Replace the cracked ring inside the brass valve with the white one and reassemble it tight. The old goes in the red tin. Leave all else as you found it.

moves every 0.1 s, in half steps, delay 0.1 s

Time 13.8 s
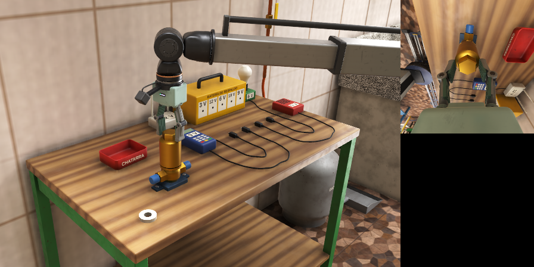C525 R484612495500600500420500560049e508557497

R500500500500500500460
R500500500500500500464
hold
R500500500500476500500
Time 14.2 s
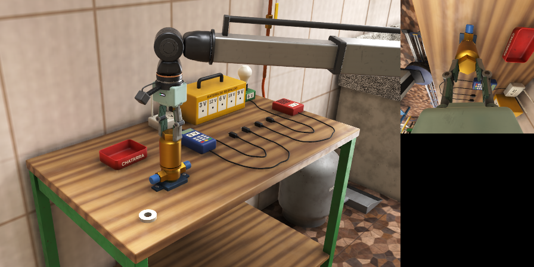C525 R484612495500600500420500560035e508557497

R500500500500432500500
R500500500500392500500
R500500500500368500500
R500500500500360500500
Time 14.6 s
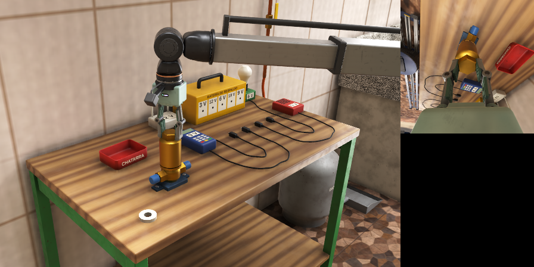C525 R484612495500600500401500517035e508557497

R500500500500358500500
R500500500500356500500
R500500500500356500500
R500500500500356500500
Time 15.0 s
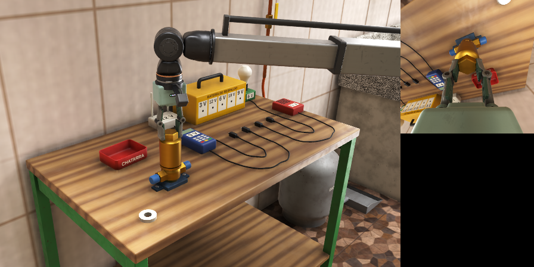C525 R484612495500600500425500434035e508557497

R500500500500356500500
R500500500500356500500
R500500500500354500500
R500500500500354500500
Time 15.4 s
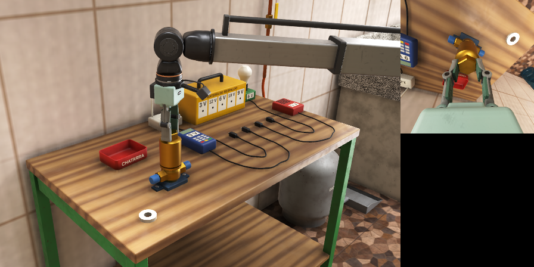C525 R484612495500600500486500401035e508557497

R500500500500354500500
R500500500500356500500
R500500500500356500500
R500500500500356500500
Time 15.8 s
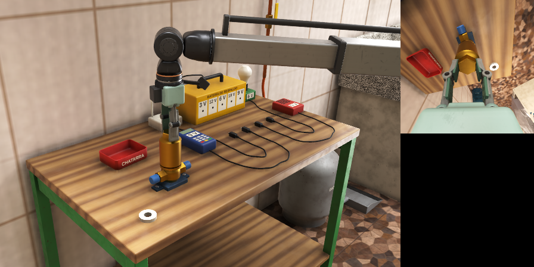C525 R484612495500600500562500421035e508557497

R500500500500356500500
R500500500500356500500
R500500500500356500500
R500500500500354500500
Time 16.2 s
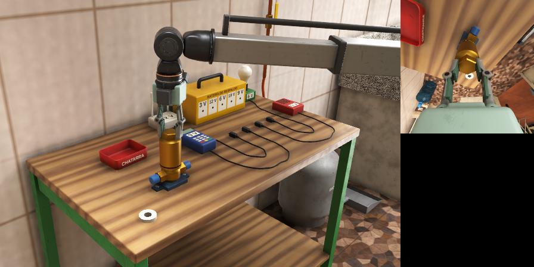C525 R484612495500600500599500490035e508557497

R500500500500354500500
R500500500500356500500
R500500500500356500500
R500500500500356500500
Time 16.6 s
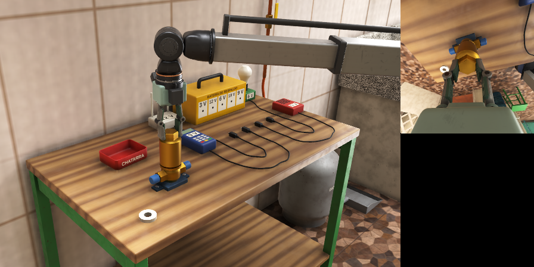C525 R484612495500600500569500572035e508556497

R500500500500354500500
R500500500500380500500
R500500500500422500500
R500500500500462500516
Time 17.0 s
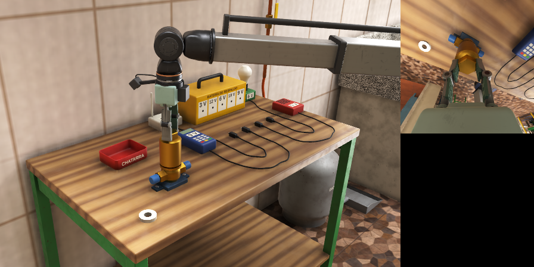C525 R484612495500600500518500598035e508556497

hold
hold
hold
hold
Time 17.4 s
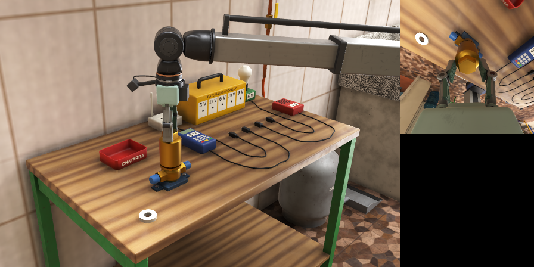C525 R484612495500600500512500599051e508556497

hold
R500500500500524500500
R500500500500568500500
R500500500500608500500
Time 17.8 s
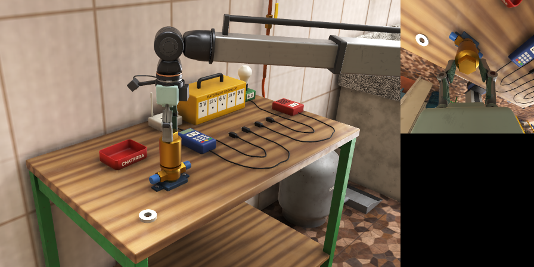C525 R484612495500600500524500597051e508556497

R500500500500632500500
R500500500500640500500
R500500500500642500500
R500500500500644500500
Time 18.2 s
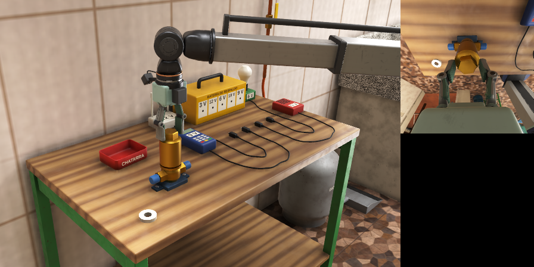C525 R484612495500600500589500547051e508556497

R500500500500644500500
R500500500500644500500
R500500500500644500500
R500500500500644500500
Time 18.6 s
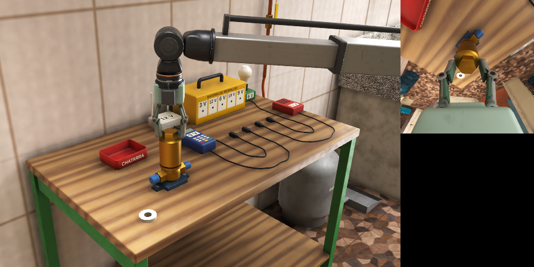C525 R484612495500600500598500478051e509556497

R500500500500646500500
R500500500500646500500
R500500500500644500500
R500500500500644500500
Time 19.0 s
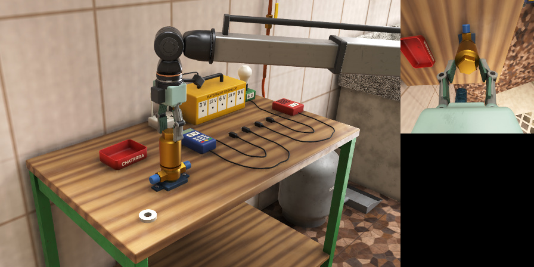C525 R484612495500600500552500414051e509556496

R500500500500644500500
R500500500500644500500
R500500500500644500500
R500500500500644500500
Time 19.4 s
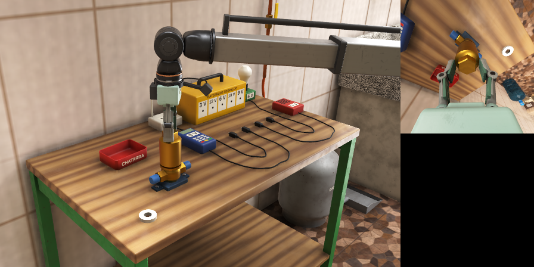C525 R484612495500600500474500403051e508556496

R500500500500644500500
R500500500500644500500
R500500500500646500500
R500500500500646500500
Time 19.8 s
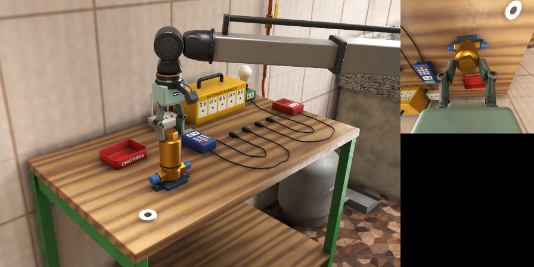C525 R484612495500600500412500452051e508556496

R500500500500644500500
R500500500500644500500
R500500500500644500500
R500500500500620500500
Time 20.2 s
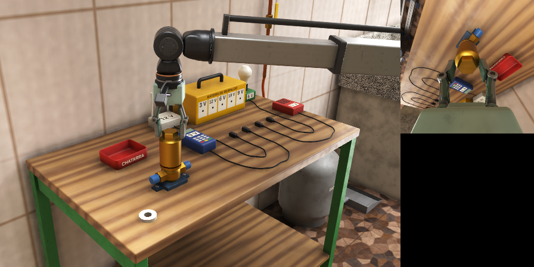C525 R484612495500600500408500539051e508556496

R500500500500578500500
hold
hold
hold
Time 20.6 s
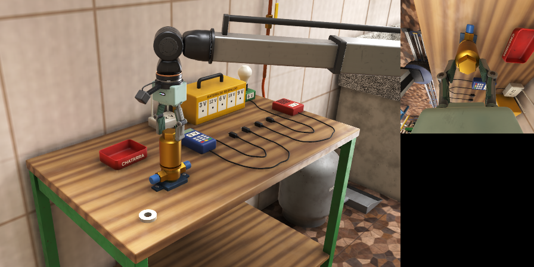C525 R484612495500600500420500560051e508556497

hold
R500500500500500500460
R500500500500500500460
R500500500500500500460
hold
R500500500500500500460
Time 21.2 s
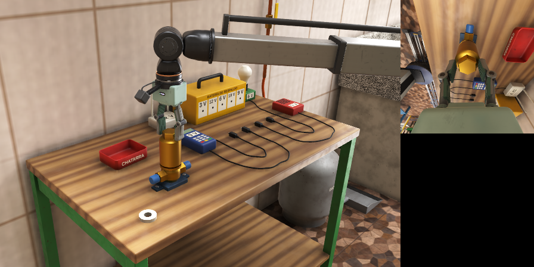C525 R484612495500600500420500560035e508556497

hold
R500500500500492500500
R500500500500456500500
R500500500500412500500
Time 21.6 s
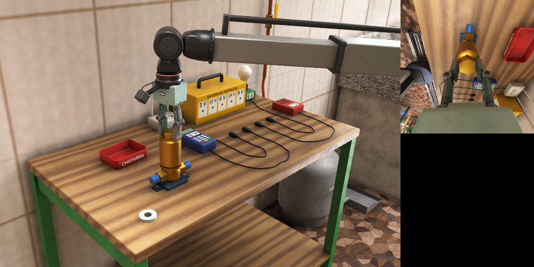C525 R484612495500600500417500555035e508556497

R500500500500378500500
R500500500500362500500
R500500500500358500500
R500500500500356500500
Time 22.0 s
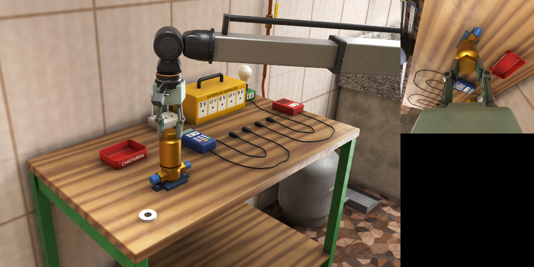C525 R484612495500600500401500488035e508556496

R500500500500356500500
R500500500500356500500
R500500500500356500500
R500500500500356500500
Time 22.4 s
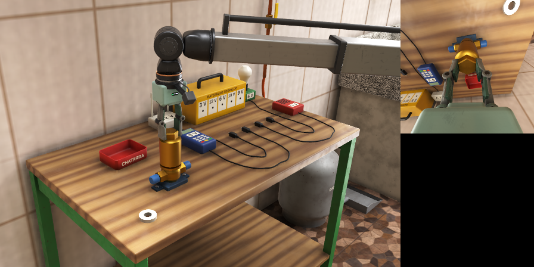C525 R484612495500600500432500427035e508556496

R500500500500356500500
R500500500500354500500
R500500500500354500500
R500500500500354500500
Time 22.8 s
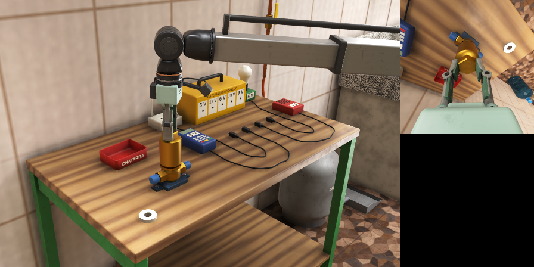C525 R484611495500600500516500401035e509556496

R500498500500356500500
R500498500500356500500
R500498500500356500500
R500498500500356500500
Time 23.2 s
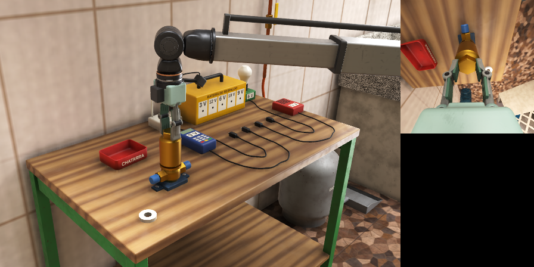C525 R484611495500600500582500443035e509556497

R500498500500356500500
R500498500500356500500
R500498500500356500500
R500498500500354500500
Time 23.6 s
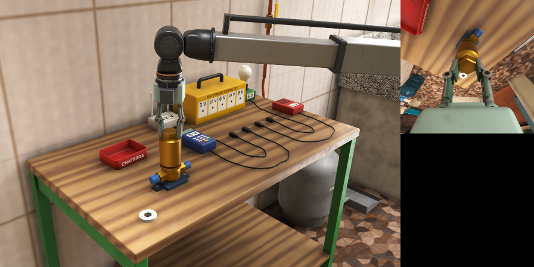C525 R484611495500600500600500510035e509556497

R500498500500354500500
R500498500500354500500
R500498500500356500500
R500498500500364500500
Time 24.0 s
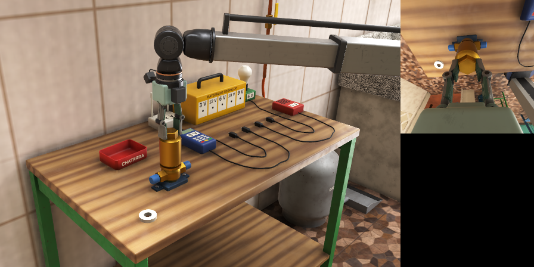C525 R484611495500600500561500579035e508556497

R500498500500400500500
R500498500500444500516
hold
hold
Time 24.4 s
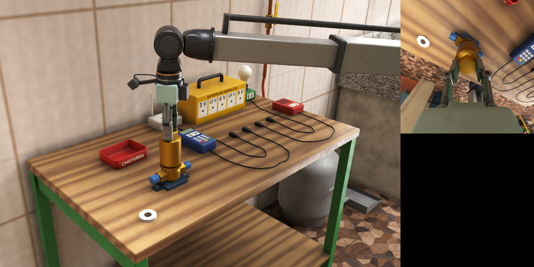C525 R484611495500600500514500599041e508556497

R500502500500498500500
R500502500500506500500
R500502500500542500500
R500500500500584500500
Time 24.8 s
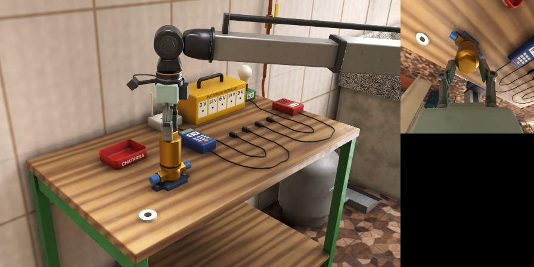C525 R484611495500600500514500599051e508556497

R500500500500614500500
R500500500500630500500
R500500500500634500500
R500500500500636500500
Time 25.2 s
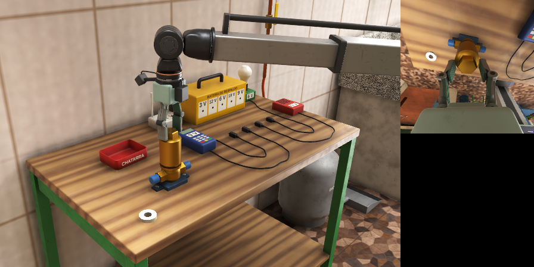C525 R484611495500600500568500573051e509556497

R500500500500636500500
R500500500500636500500
R500500500500636500500
R500500500500636500500
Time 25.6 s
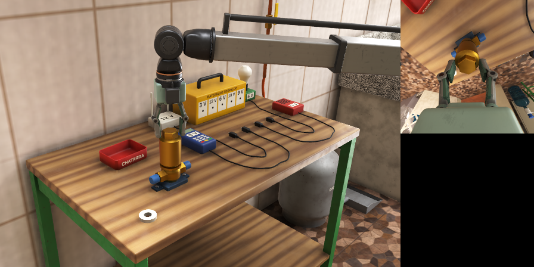C525 R484611495500600500600500506051e509556497

R500500500500636500500
R500500500500636500500
R500500500499638498500
R500500500499638498500
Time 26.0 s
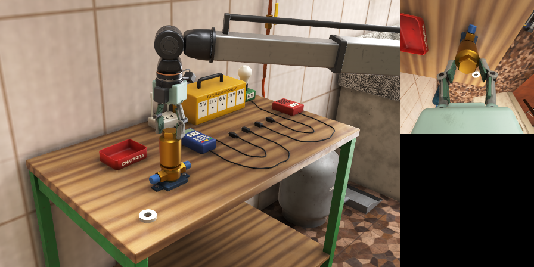C525 R484611495500600500570500429051e509556496

R500500500500636500500
R500500500500636500500
R500500500500636500500
R500500500500636500500
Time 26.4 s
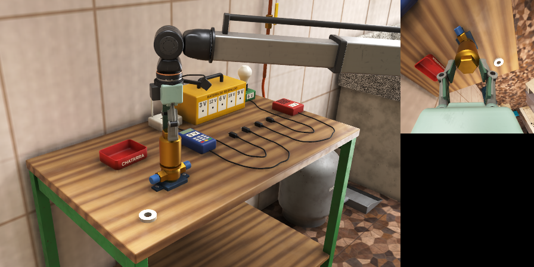C525 R484611495500600500511500401051e508556496

R500500500500636500500
R500500500500636500500
R500500500500636500500
R500500500500630500500
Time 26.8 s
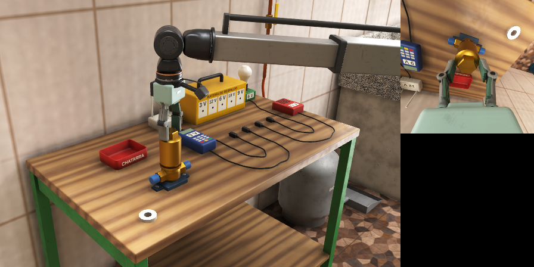C525 R484611495500600500432500427051e508556496

R500500500500596500500
hold
hold
hold
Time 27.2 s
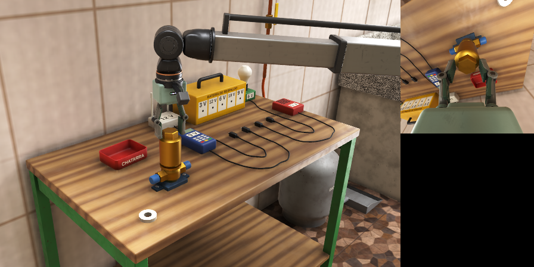C525 R484611495500600500409500460051e508556496

hold
R500500500500500500460
R500500500500500500460
R500500500500500500460
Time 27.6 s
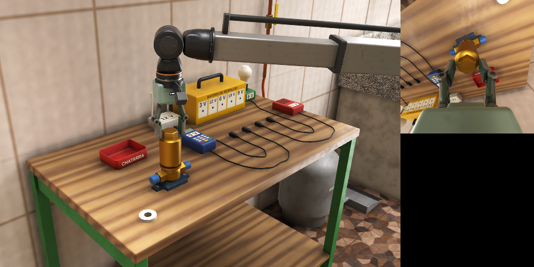C525 R484611495500600500408500461051e508556496

R500500500500500500460
R500500500500500500490
R500500500500500500490
R500500500500494500490
R500500500500458500500
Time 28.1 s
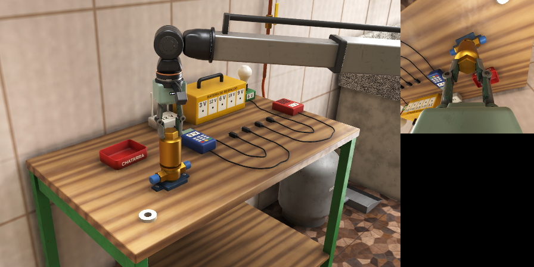C525 R484611495500600500408500461035e508556496

R500500500500418500500
R500500500500386500500
R500500500500372500500
R500500500500368500500
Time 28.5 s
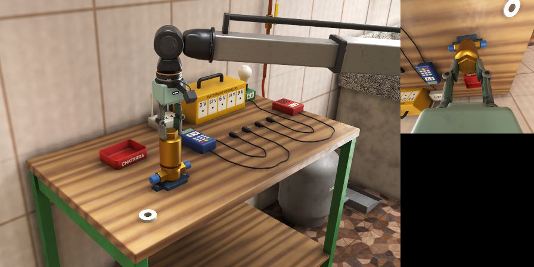C525 R484611495500600500433500426035e508556496

R500500500500366500500
R500500500500366500500
R500500500500366500500
R500500500500366500500
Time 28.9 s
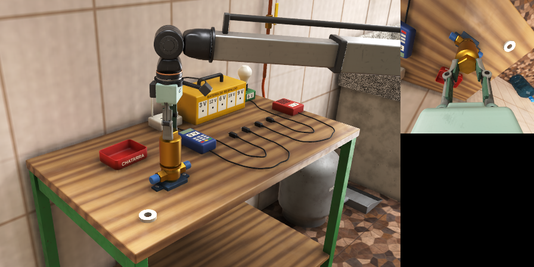C525 R484611495500600500501500400035e508556496

R500500500500364500500
R500500500500364500500
R500500500500364500500
R500500500500366500500
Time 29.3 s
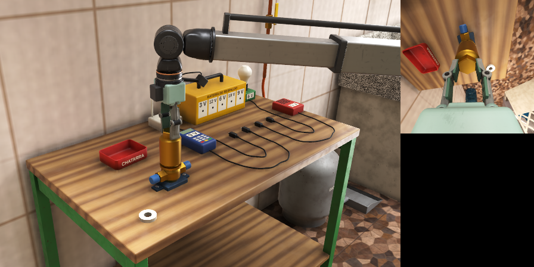C525 R484611495500600500569500428035e509556497

R500500500500366500500
R500500500500366500500
R500500500500366500500
R500500500500366500500
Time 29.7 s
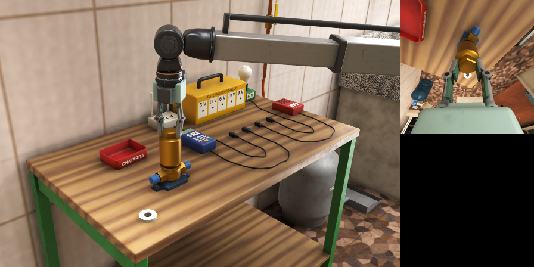C525 R484611495500600500600500494035e509555497

R500500500500364500500
R500500500500364500500
R500500500500372500500
R500494500500408500500
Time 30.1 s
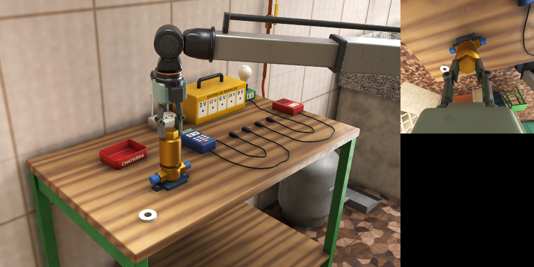C525 R484611495500600500577500564035e508555497

R500488500500448500500
hold
hold
hold
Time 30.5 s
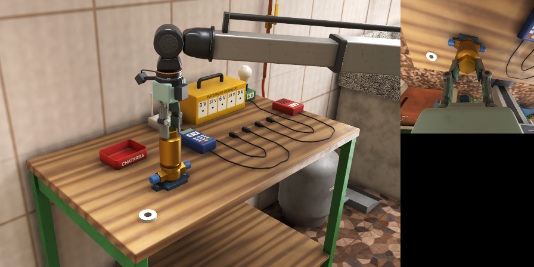C525 R484610495500600500553500585035e508554497

hold
R500466500
R500436500
R503408501500498500500
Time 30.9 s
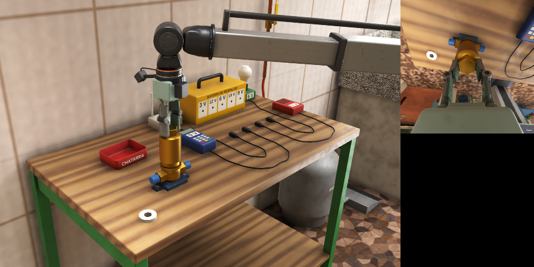C525 R483606495500600500553500585035e508551497

R511400500500496500500
R532424500500492500500
R558458500500488500500
R584508500500484500500
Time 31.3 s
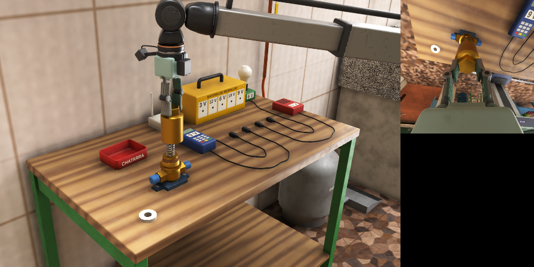C525 R487593495500600500550500587035e512540497

R600546500500480500500
R604574500500478500500
R597592499500476500500
R584606500500476500500
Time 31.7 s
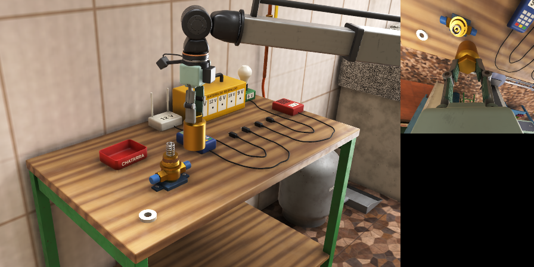C525 R503603495500600500539500592035e528549497

R569614500500476500500
R549608499500480500500
R530592500500484500500
R515570500
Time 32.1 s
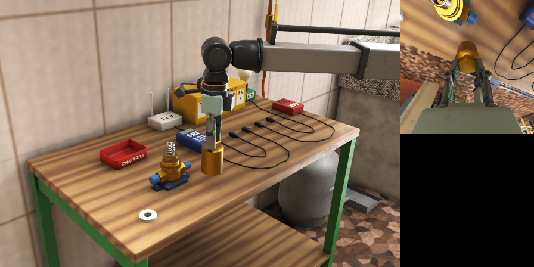C525 R513621495500600500528500596035e538565497

R504548500
R502528499
hold
hold
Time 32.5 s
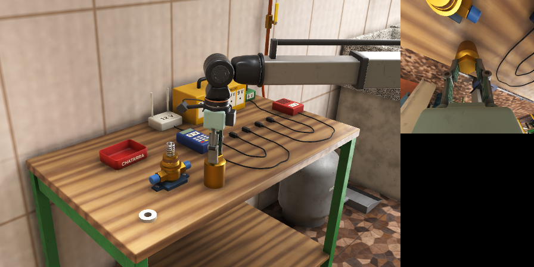C525 R513628495500600500526500597035e538571497

hold
R500504500500500500521
hold
hold
R500500500
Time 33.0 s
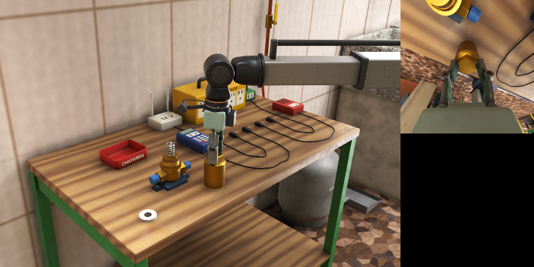C525 R513628495500600500526500597056e538571497

R500488500501500502500
R496466502503502507500
R487452501508504518504
R472448501512506530500
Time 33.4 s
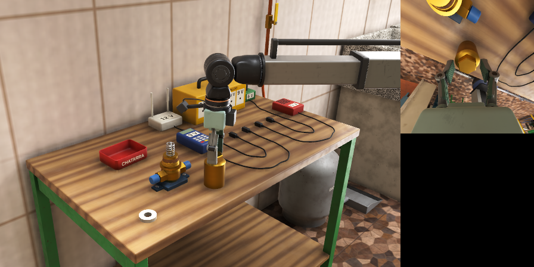C525 R513625495498600501527500596056e540568496

R456456499516508539500
R444464499518508543500
R437472500518508544500
R435474501517508547500
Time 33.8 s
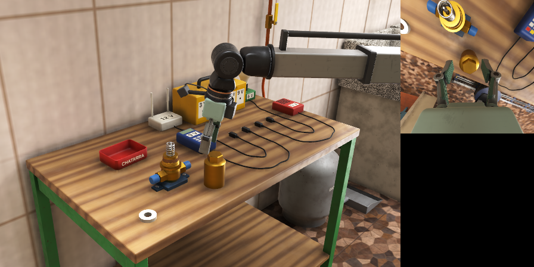C525 R505618495475596511531497595060e544564491

R435478499517508547500
R435478499517508547500
R432480498515508548500
R435480499515508548500
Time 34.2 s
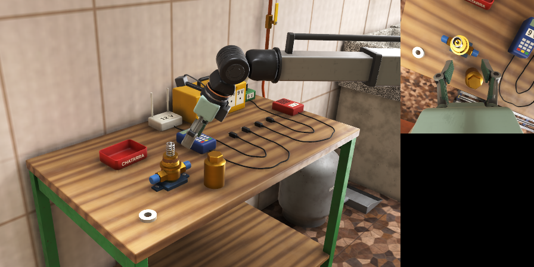C525 R494614495452585522537497593060e546566486

R441480498514506544500
R452480498511504537500
R466484497506504526500
R480490499504502516500
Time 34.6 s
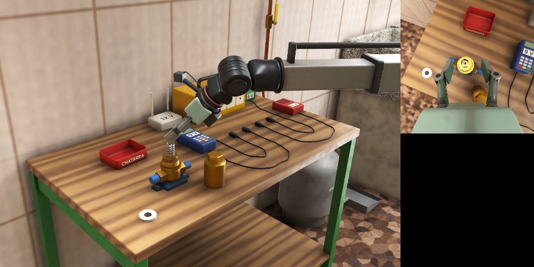C525 R486611495437572528540499592060e547571482

R491496499
hold
hold
hold
